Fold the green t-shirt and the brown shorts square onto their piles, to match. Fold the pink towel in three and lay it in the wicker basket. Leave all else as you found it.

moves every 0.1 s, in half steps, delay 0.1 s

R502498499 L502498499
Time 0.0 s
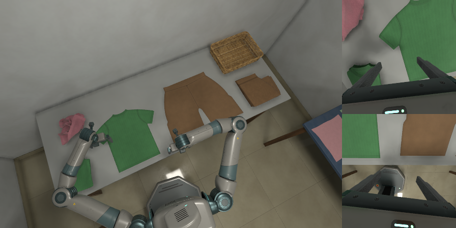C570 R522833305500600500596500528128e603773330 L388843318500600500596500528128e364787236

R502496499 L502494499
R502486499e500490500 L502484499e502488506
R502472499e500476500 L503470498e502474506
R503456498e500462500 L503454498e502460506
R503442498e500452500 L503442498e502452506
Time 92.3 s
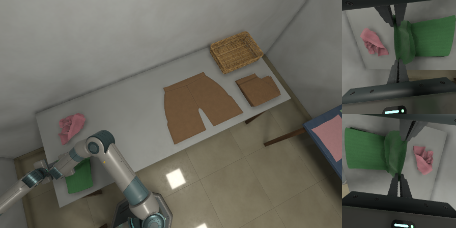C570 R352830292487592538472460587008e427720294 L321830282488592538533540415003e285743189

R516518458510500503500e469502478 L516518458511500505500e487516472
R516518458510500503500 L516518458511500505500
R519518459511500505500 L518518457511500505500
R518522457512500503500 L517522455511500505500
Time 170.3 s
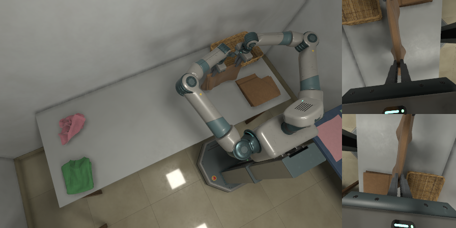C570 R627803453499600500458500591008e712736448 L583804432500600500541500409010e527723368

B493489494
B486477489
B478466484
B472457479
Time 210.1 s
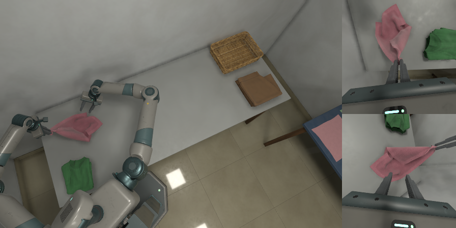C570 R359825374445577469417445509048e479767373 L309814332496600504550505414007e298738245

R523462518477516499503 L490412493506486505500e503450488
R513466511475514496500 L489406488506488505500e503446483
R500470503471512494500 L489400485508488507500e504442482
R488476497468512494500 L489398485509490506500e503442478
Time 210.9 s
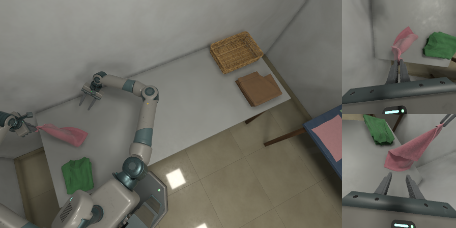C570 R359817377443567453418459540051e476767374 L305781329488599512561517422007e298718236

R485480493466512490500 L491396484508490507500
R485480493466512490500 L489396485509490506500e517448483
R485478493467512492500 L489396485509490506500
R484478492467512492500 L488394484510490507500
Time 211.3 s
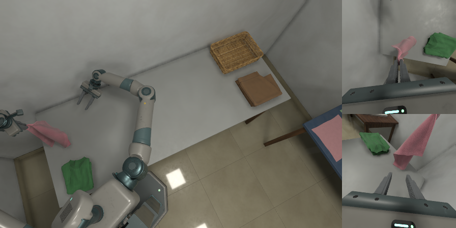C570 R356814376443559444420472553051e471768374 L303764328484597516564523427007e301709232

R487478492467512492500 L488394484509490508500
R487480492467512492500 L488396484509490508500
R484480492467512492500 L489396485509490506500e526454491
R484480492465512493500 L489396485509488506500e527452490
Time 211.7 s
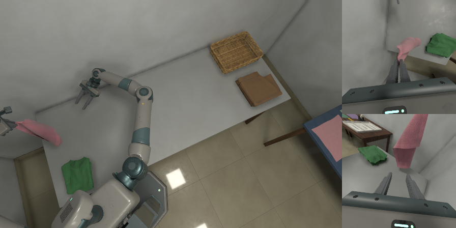C570 R354811375441552438422485561051e468770374 L301748326479596520567529432007e303703230

R485480493468510494500 L491402487509490506500e528456491
R491484494476508495500 L495430489506492505500
L497462492
hold
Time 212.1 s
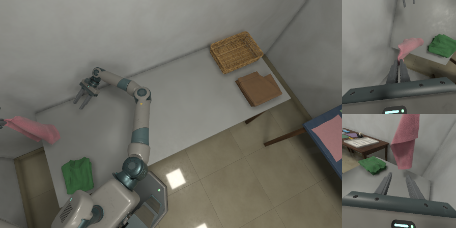C570 R352808375439542433426500567051e465772374 L300733324475594523570534437007e308694227

R500498497500500500500
hold
hold
hold
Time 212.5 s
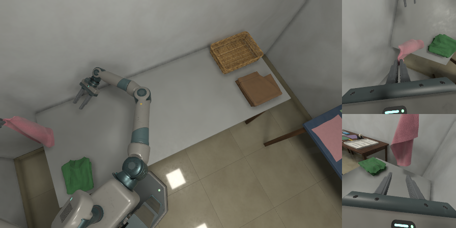C570 R352808375439542433426500567051e465772374 L299733324475594523570534437007e308694227

hold
hold
hold
hold
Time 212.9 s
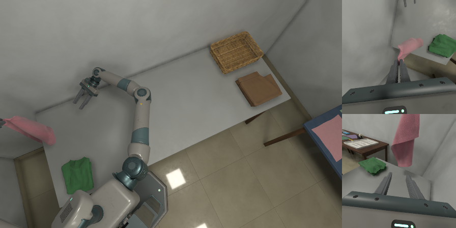C570 R352808375439542433426500567051e465772374 L299733324475594523570534437007e308694227

hold
hold
hold
hold
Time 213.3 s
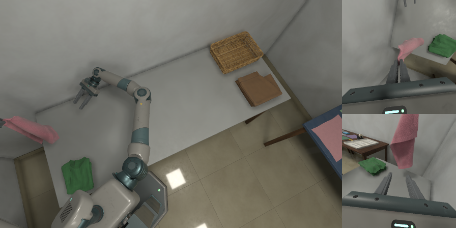C570 R352808375439542433426500567051e465772374 L299733324475594523570534437007e308694227

hold
hold
hold
hold
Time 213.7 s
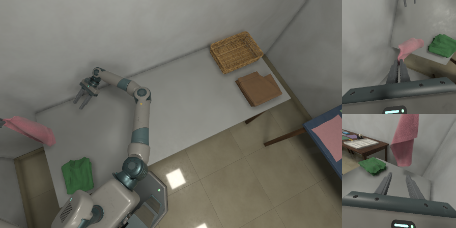C570 R352808375439542433426500567051e465772374 L299733324475594523570534437007e308694227

B498496497
B495488491
B490477483
B485467475
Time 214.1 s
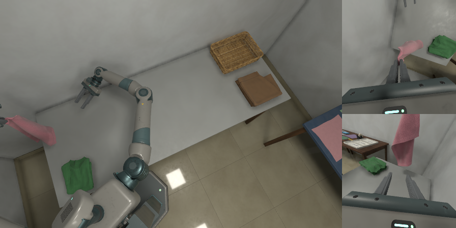C570 R359808378438543434427500569051e474772375 L305733329476594524568534435007e313694232

B481458468
B477451463
R504498499 B474445459
B472441455
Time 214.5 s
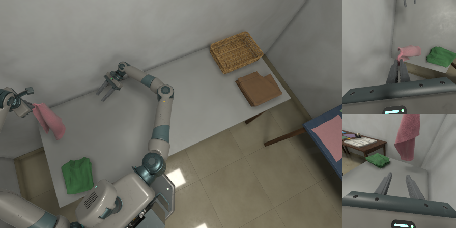C570 R393808392432542440434500575051e500772378 L335733348477594526562534429007e329694247

B471439453
B470439452
B471439453
B472442454
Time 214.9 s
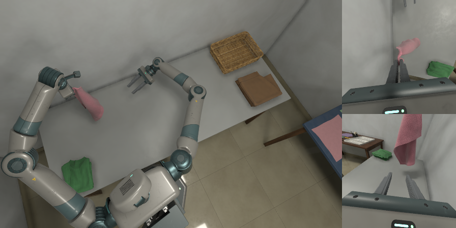C570 R451808407423542451446500584051e560772376 L388733373481594529551534421007e369694277

B475446458
B478453463
B482460469
B486469476
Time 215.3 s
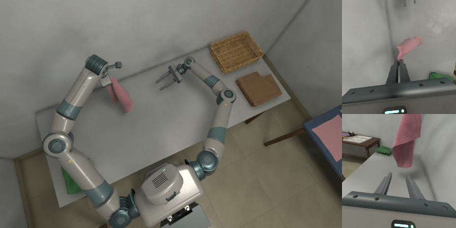C570 R490808412419542459455500589051e591772372 L424733384484594530542534416007e392694289

B490479483
B495489491
hold
hold
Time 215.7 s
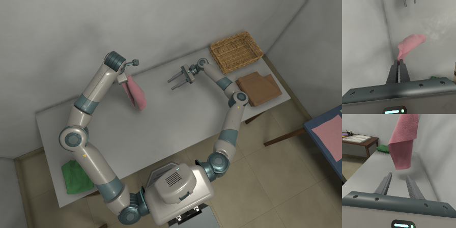C570 R506808413417542463459500591051e609772367 L438733388486594531539534414007e406694295

hold
hold
hold
R504496495 L504496495
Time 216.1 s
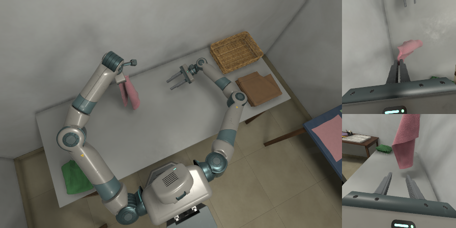C570 R506808413417542463459500591051e609772367 L437733388486594531539534414007e406694296

hold
L492500496
hold
R498498497
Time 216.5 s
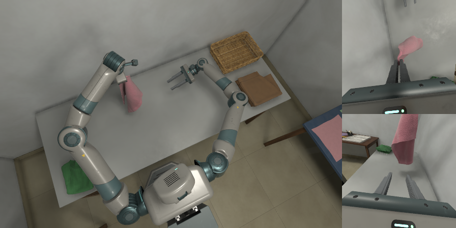C570 R506808413417542463459500591051e609772367 L437733388486594531539534414007e406694296

hold
hold
hold
hold
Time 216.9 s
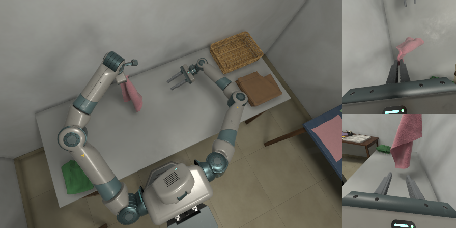C570 R506808413417542463459500591051e609772367 L437733388486594531539534414007e406694296

hold
hold
hold
hold
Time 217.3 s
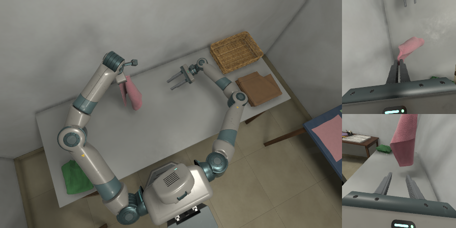C570 R506808413417542463459500591051e609772367 L437733388486594531539534414007e406694296

hold
hold
hold
hold
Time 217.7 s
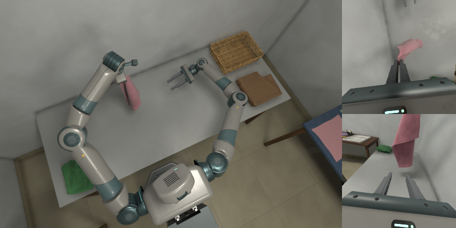C570 R506808413417542463459500591051e609772367 L437733388486594531539534414007e406694296

hold
hold
hold
hold
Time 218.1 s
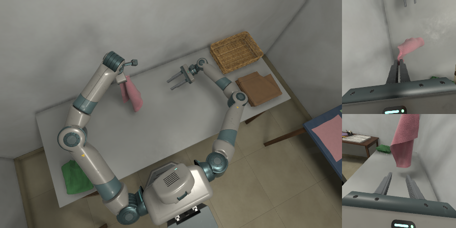C570 R506808413417542463459500591051e609772367 L437733388486594531539534414007e406694296

hold
hold
hold
hold
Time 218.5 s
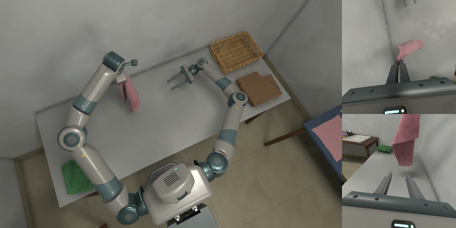C570 R506808413417542463459500591051e609772367 L437733388486594531539534414007e406694296

hold
hold
hold
hold
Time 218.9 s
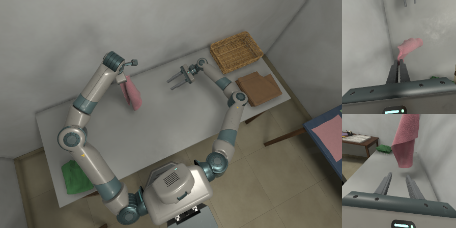C570 R506808413417542463459500591051e609772367 L437733388486594531539534414007e406694296

hold
hold
hold
hold
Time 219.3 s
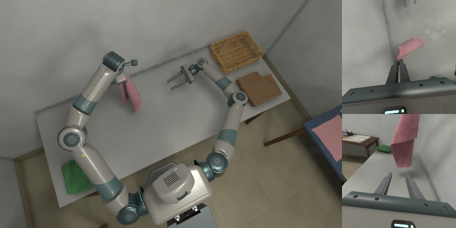C570 R506808413417542463459500591051e609772367 L437733388486594531539534414007e406694296

hold
hold
hold
hold
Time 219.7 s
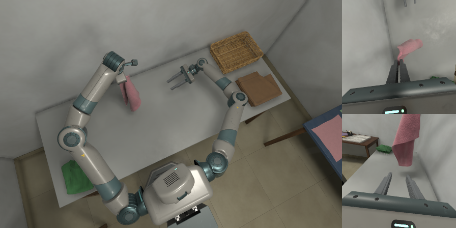C570 R506808413417542463459500591051e609772367 L437733388486594531539534414007e406694296

hold
hold
hold
hold
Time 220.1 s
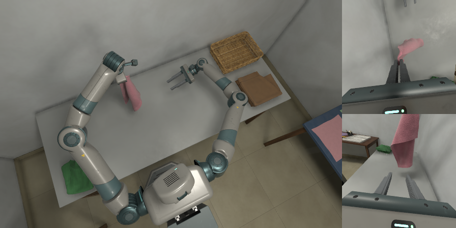C570 R506808413417542463459500591051e609772367 L437733388486594531539534414007e406694296

hold
hold
hold
hold
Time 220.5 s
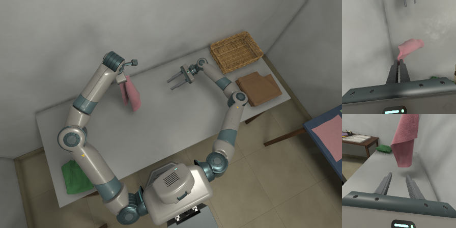C570 R506808413417542463459500591051e609772367 L437733388486594531539534414007e406694296

hold
hold
hold
hold
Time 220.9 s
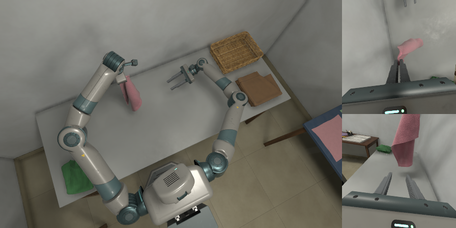C570 R506808413417542463459500591051e609772367 L437733388486594531539534414007e406694296

hold
hold
hold
hold
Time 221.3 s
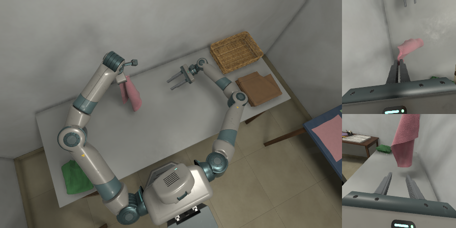C570 R506808413417542463459500591051e609772367 L437733388486594531539534414007e406694296

hold
hold
hold
hold
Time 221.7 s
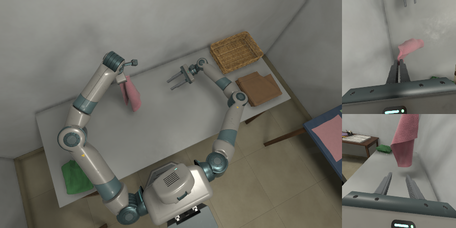C570 R506808413417542463459500591051e609772367 L437733388486594531539534414007e406694296

hold
hold
hold
hold
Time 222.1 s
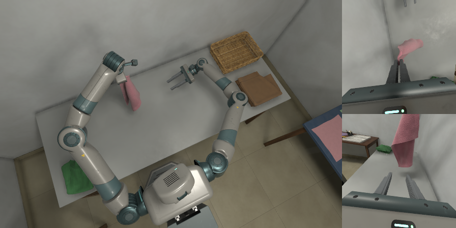C570 R506808413417542463459500591051e609772367 L437733388486594531539534414007e406694296

hold
hold
hold
hold
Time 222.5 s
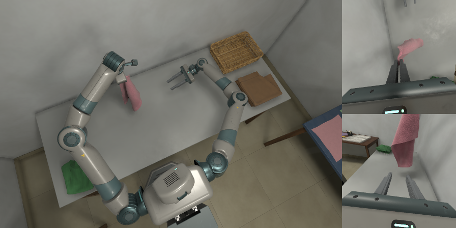C570 R506808413417542463459500591051e609772367 L437733388486594531539534414007e406694296

hold
hold
hold
hold
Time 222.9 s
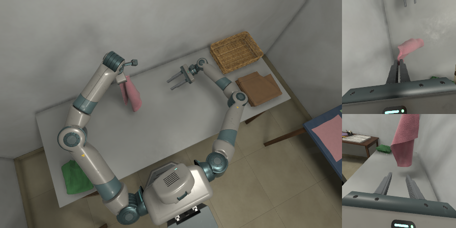C570 R506808413417542463459500591051e609772367 L437733388486594531539534414007e406694296

hold
hold
hold
hold
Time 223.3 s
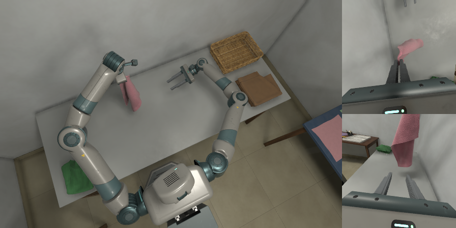C570 R506808413417542463459500591051e609772367 L437733388486594531539534414007e406694296

hold
hold
hold
hold
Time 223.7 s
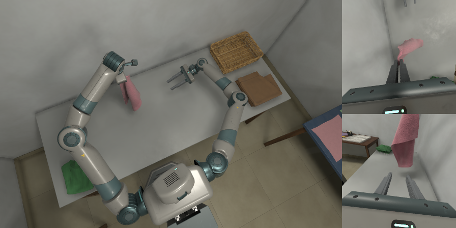C570 R506808413417542463459500591051e609772367 L437733388486594531539534414007e406694296

hold
hold
hold
hold
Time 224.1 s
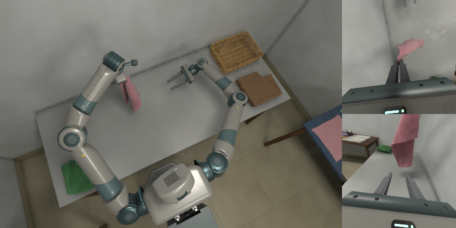C570 R506808413417542463459500591051e609772367 L437733388486594531539534414007e406694296

hold
hold
hold
hold
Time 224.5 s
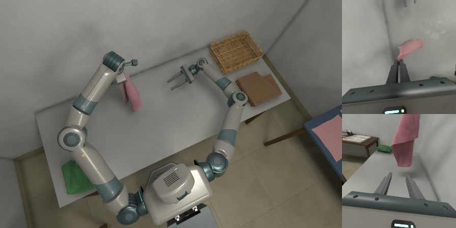C570 R506808413417542463459500591051e609772367 L437733388486594531539534414007e406694296

hold
hold
hold
hold
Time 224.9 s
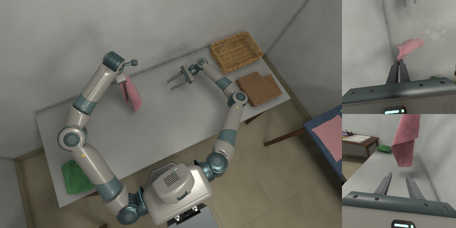C570 R506808413417542463459500591051e609772367 L437733388486594531539534414007e406694296

hold
hold
hold
hold
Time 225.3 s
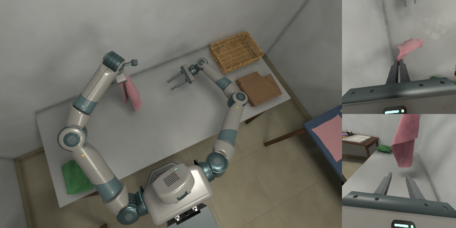C570 R506808413417542463459500591051e609772367 L437733388486594531539534414007e406694296

hold
hold
hold
hold
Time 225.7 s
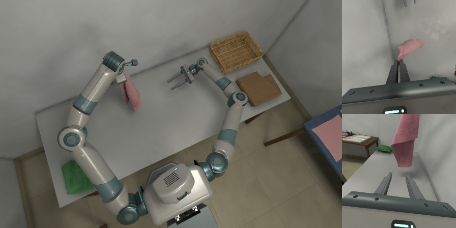C570 R506808413417542463459500591051e609772367 L437733388486594531539534414007e406694296

hold
hold
hold
hold
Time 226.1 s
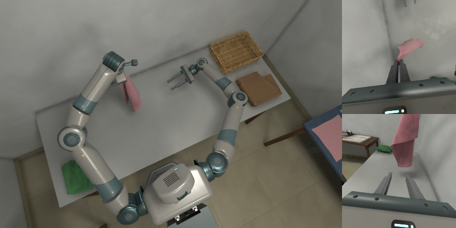C570 R506808413417542463459500591051e609772367 L437733388486594531539534414007e406694296

hold
hold
hold
hold
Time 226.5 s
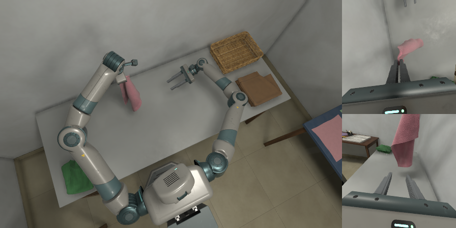C570 R506808413417542463459500591051e609772367 L437733388486594531539534414007e406694296

hold
hold
hold
hold
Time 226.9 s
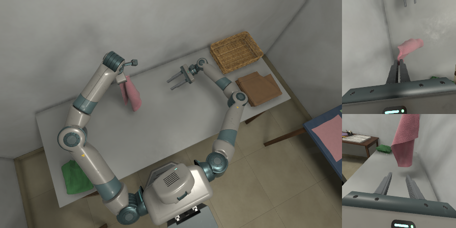C570 R506808413417542463459500591051e609772367 L437733388486594531539534414007e406694296

hold
hold
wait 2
R489498488 L498498494500504500500
R479500478500500503500e493522500 L497498492500508500500
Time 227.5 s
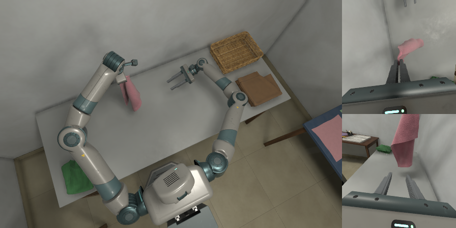C570 R506808413417542463459500591051e609772367 L437733388486594531539534414007e406694296

R470500470e494524499 L496498488500516500500
R468502466e494522499 L494498485500522500500
R466500468500500503500 L493500483502528499500
R468500466 L491502482502532499500
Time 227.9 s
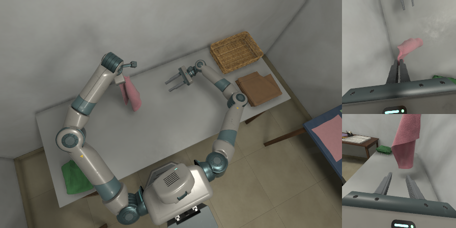C570 R502809410417541463459500591051e610775367 L437733387488594532532534412007e404695294

R468500466500500503500 L492506479500536500500
R468500466 L491506477500540500500
R469502468498500504500 L491510477500542500500
R468500466 L491510477500542500500
